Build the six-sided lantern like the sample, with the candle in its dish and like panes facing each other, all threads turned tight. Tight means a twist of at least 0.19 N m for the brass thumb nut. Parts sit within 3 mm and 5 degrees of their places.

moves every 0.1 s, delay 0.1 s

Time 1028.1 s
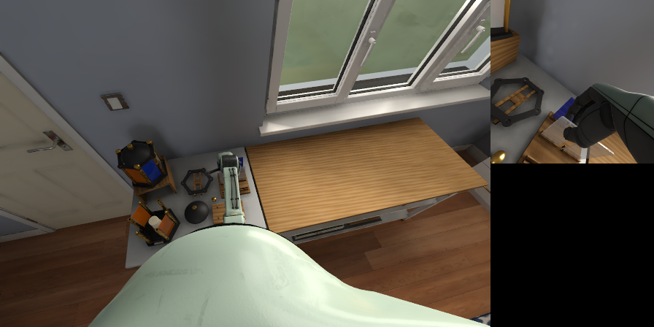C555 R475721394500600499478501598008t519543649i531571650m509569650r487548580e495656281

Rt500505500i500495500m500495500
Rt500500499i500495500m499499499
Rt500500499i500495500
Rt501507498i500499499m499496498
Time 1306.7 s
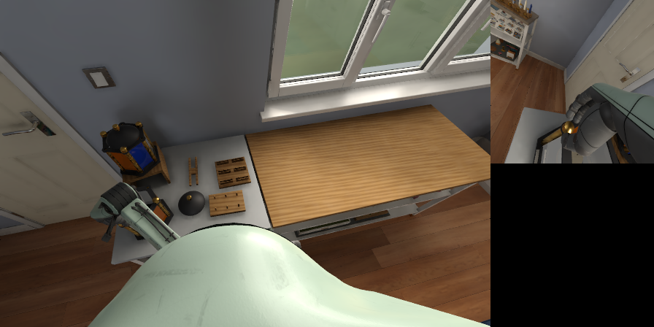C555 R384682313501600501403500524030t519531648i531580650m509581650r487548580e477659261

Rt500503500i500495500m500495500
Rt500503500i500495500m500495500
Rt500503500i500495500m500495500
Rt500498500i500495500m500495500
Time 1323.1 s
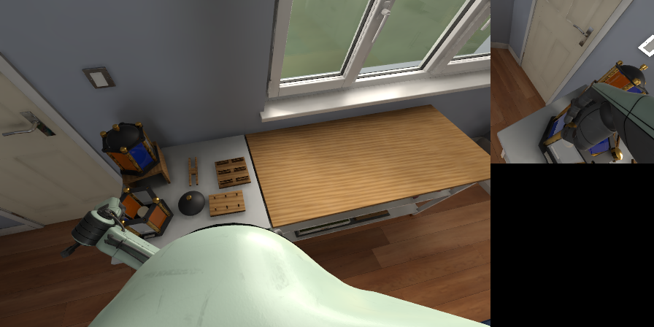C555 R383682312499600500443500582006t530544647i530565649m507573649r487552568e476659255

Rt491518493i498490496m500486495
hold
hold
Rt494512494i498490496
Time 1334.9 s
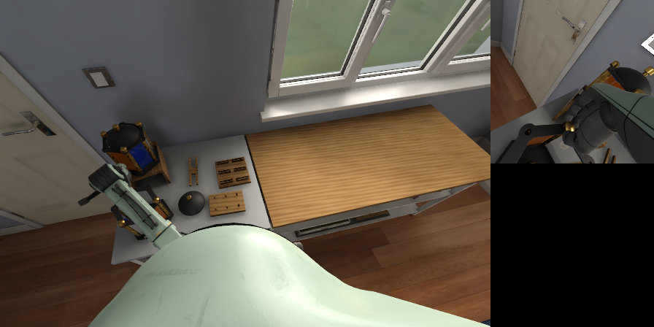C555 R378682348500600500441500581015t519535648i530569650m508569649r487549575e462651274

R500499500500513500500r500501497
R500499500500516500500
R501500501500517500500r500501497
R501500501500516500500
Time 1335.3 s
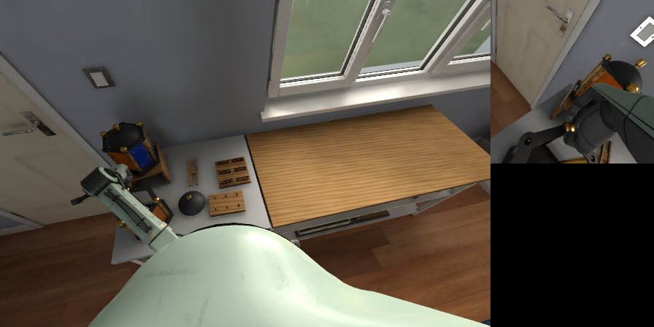C555 R378682348500600500458501591014t517535648i531568650m507569649r487550571e461650273

R501499500500516499500t508530490i496484494m500485493r500501497
R501499500500517499500t509531489
R501500500500517500500m499484492r500501498
R501500500500516500500r500501499
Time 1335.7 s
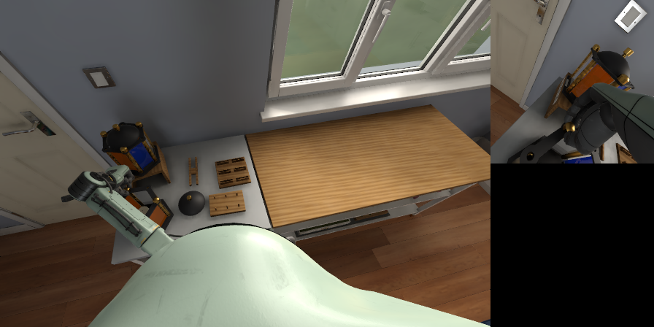C555 R378682348500600499485501599014t515535648i531567650m508569649r487551568e456648273

R501500500500516499500
R502500501500517499500
R502499501500516500500t511531489i497484493
R502499500500509500500
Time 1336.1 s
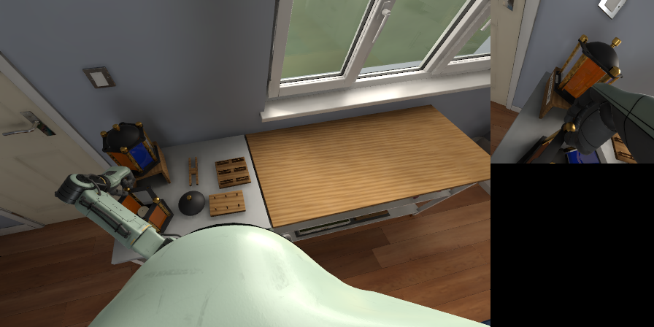C555 R378682348500600500506500600013t514536647i530567650m506569649r487551567e452646273

Rt513532488
hold
hold
R501499500500500500500t513531489i496484493
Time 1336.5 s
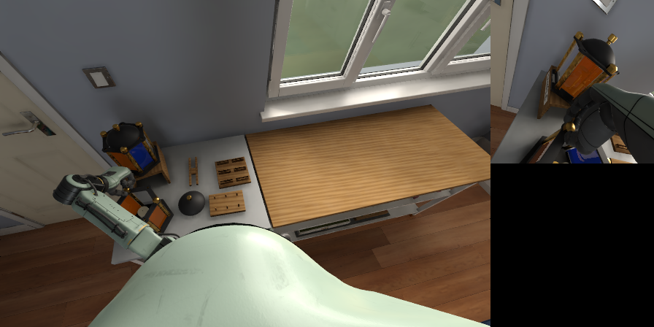C555 R378682348500600500511500599013t515536647i532567650m506569649r487551567e450645273

hold
hold
Rt513531488i495483492
hold
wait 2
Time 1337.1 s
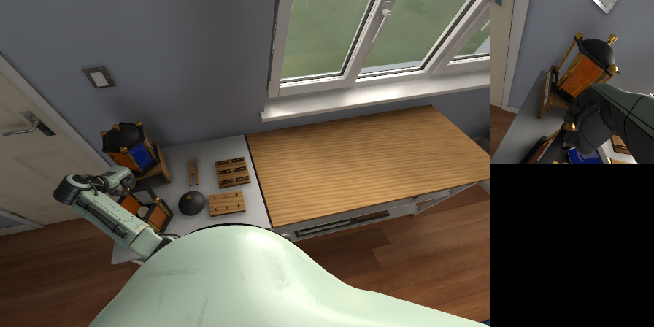C555 R378682348500600500511500599013t515536648i531567650m506568649r487551567e451645273

Rt514532488m501485493
Rt510522493i497487495m501489495
Rt503507499i499496499m500497499
R500500500t499500500i499500500m499500500
Rt500499500i499501500m499500500
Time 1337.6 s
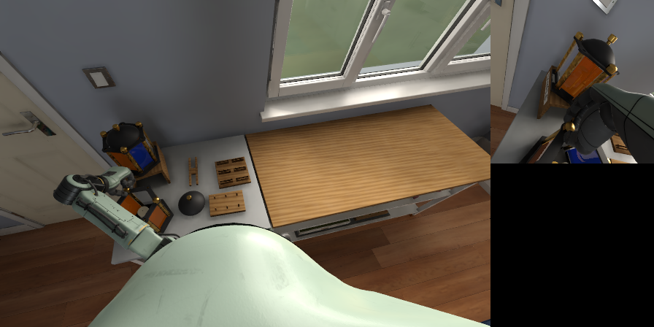C555 R378682348500600500511500599015t515535648i532568650m507569650r487551567e451645273

Rm499501499
Rt501500499i500500499
Rt501498499i500502499m500504499
Rt502494500i500510499m501509500r500498504
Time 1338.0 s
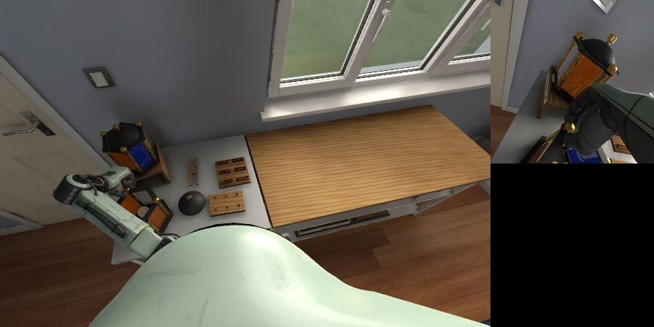C555 R378682348500600500511500599018t515533648i531570650m505570649r487551567e450645273

Rt504490501i499516500m501512501r500499506
Rt503494501i499513500m502510501r500499506
Rt503497501i500505501r500499507
Rr500499506
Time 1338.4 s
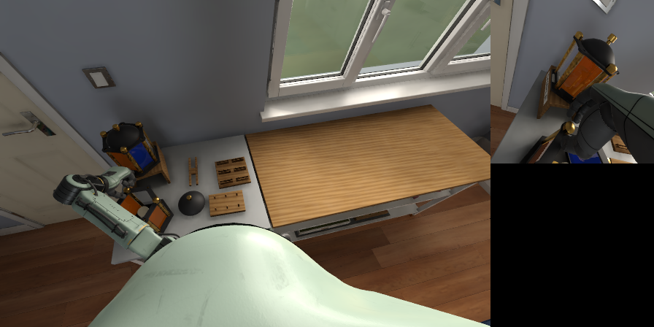C555 R378682348500600500511500599039t518525648i531585649m507583650r487550574e450645273

Rr500499505
Ri500499500
Rt501501501
hold
Rt502501500
R500501500500498500500
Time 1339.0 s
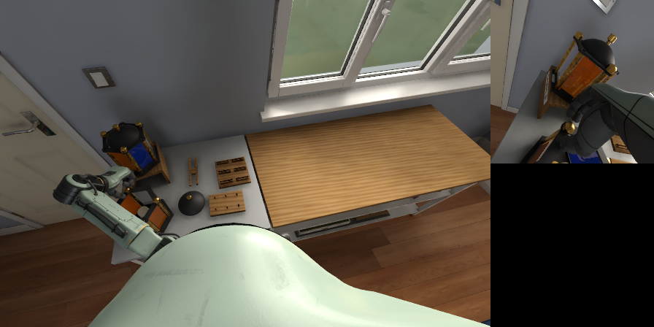C555 R378682348500600500511500599039t519526649i531584650m508584650r487549579e450645274

R500501500500492499500
R500500500500486499500
R500500500500483500500t499501500
R500500500500482501500
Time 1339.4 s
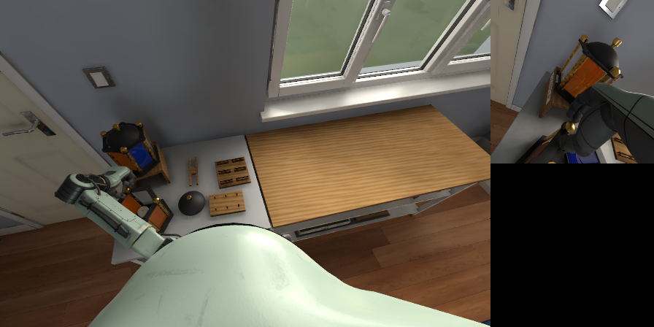C555 R378682348501600499500501600038t521526649i531584650m508584650r487549579e452646273

R500500501500482501500t498500500
R500500500500482500500t498500500
R500500500500482500500t499501500
R500500500500482501500
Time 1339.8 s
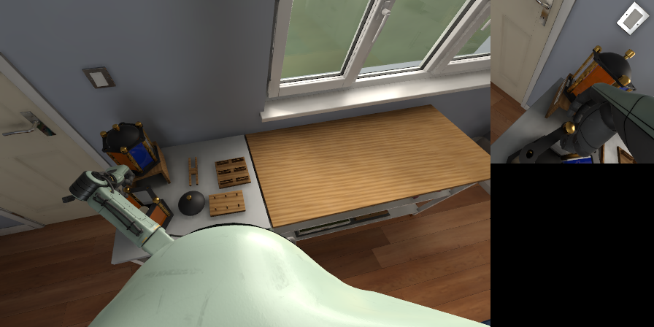C555 R378682348501600499472501596038t520527649i531584650m508584650r487549579e458649273

R500500500500482501500t500502500
R500500500500484500500t500501500
R500500500500490500500
hold
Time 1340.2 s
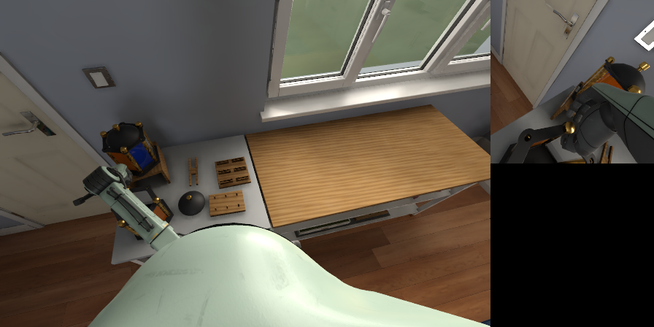C555 R378682347501600500447501585036t520528649i531584650m508584650r487549579e461651274

hold
R500499500t500502500i500497500m500498500
Rt500505500i500494500m500495500
hold
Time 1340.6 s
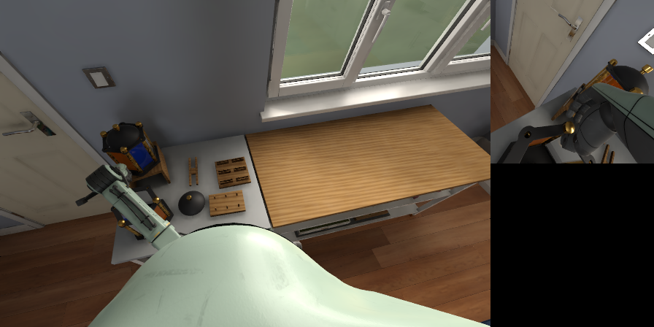C555 R378682348501600500445500583032t520530649i531581650m508582650r487549579e462651274

Rt500505500i500494500m500495500
Rt500504500i500494500m500495500
Rt500499500i500494500m500495500
Ri500494500m500495500
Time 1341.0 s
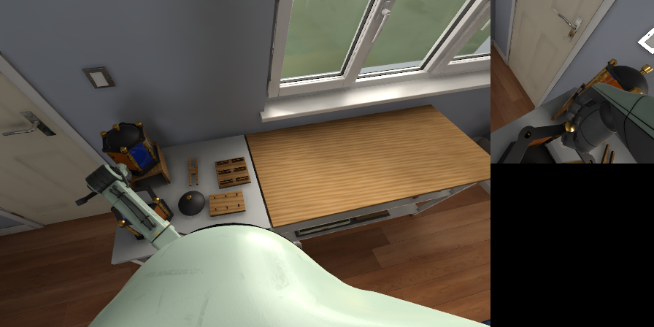C555 R378682348501600500445500583023t520533649i531574650m508576650r487549579e462651274

Ri500494500m500495500
Ri500494500m500495500
Ri499499500m500495500
Ri499500499m500495500
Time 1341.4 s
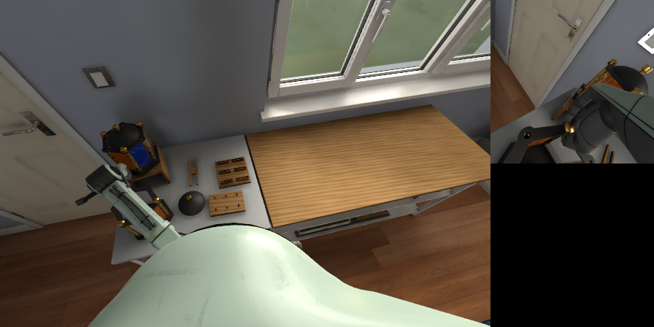C555 R378682348500600500445500583019t520531649i532569651m508570650r487549579e462651274

Rt501510498i499493498m500497498
Rt502522494i498487496m500492495r500500497
Rt503533489i497481493m499486492r500500496
Rt502526492i497485494m499489494
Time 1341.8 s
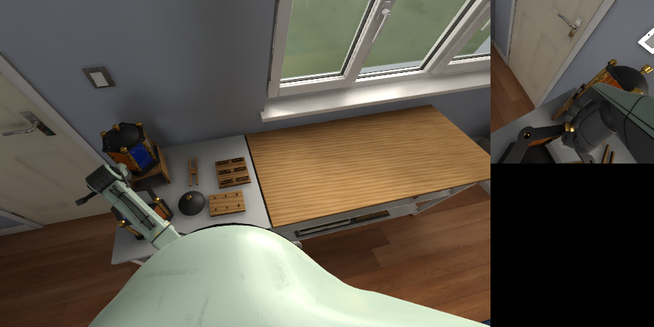C555 R378682348501600500445500583015t520534648i532568651m508569649r487549577e462651274

Rt502524493i496486495m499490495r500500497
R500500500500502500500t502526491i495485494m499488494r500500497
R500500500500509500500t502523493i496486495m500490496r500500497
R501500500500515500500r500500497
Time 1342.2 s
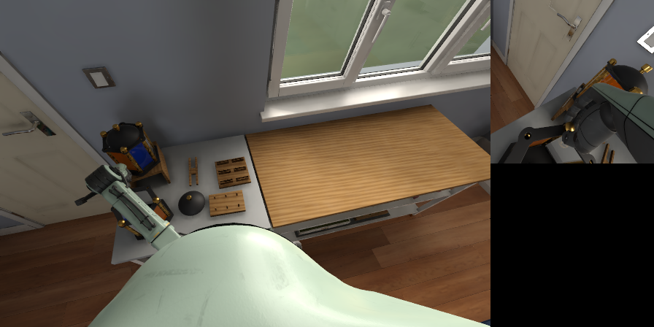C555 R378682348500600500448500585015t519535648i531568651m507569649r487549574e462651274

R501500500500518500500t504523493m500490495r500501497
R501500500500518499500
R501500500500518499500t507527491i497486494m499486493r500501497
R502500500500518500500t509530490i496485494m499484493
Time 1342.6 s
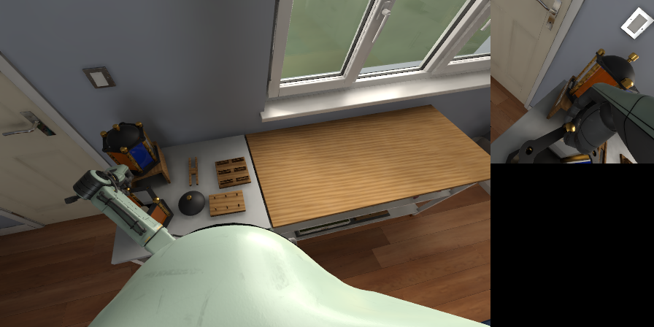C555 R378682348500600500472500596014t515535648i531566650m508570650r487550570e459650273

R502500500500519500500t511533488i496484493m499483492r500501498
R502500500500519499500r500502499
R502500500500519499500t514533488m498482491
R503500500500517499500t516532488
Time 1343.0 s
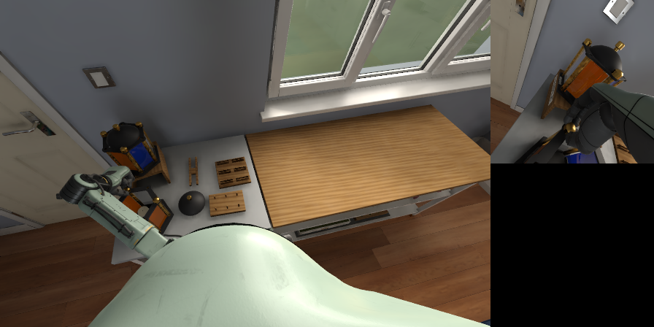C555 R378682348500600500499500600013t511536648i531565650m510571650r487551568e454647273

R503500499499510499500
R502500499499504500500t519533488m497481490r499500499
hold
Rt521533488i496485493
